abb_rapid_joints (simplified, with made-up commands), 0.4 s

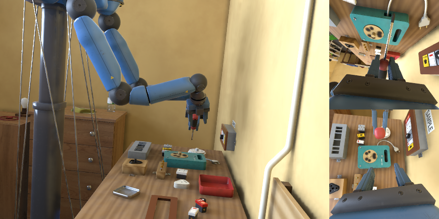R joints -11 23 87 34 -95 96, 574 6 242, 8 58 -81, 97 15 20, 56. L joints 14 23 71 45 -102 -97, 561 177 180, 0 -71 -71, 100 0 0, 26. Torso joints 830. Base. Camera 532 -1525 489, -7 99 -14, 99 9 9
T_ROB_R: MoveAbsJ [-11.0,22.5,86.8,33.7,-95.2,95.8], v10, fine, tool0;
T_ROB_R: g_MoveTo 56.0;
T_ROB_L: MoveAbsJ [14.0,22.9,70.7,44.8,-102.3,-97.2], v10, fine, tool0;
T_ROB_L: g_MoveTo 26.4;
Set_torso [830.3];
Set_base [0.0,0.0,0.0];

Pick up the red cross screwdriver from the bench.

T_ROB_R: MoveAbsJ [-18.0,26.1,82.7,38.7,-92.6,114.0], v300, fine, tool0;
T_ROB_L: MoveAbsJ [13.9,22.9,70.9,44.8,-102.4,-97.1], v10, fine, tool0;
T_ROB_L: g_MoveTo 1.3;
Set_base [-0.1,0.0,0.0];
